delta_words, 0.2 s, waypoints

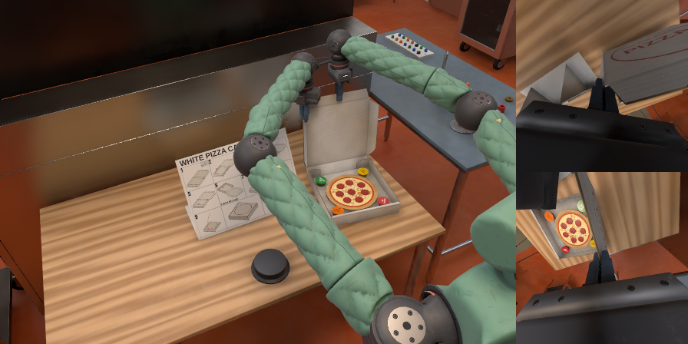R 249 874 1414, 3 99 -11, -23 11 97, 2. L 118 925 1362, 2 100 -8, 93 -5 -35, 2. Base. Camera 2023, -4 65 76, 100 6 0

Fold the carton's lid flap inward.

R down 1 near 2 tipaway 7 tipleft 2 close 2 L left 1 tipaway 0 close 1
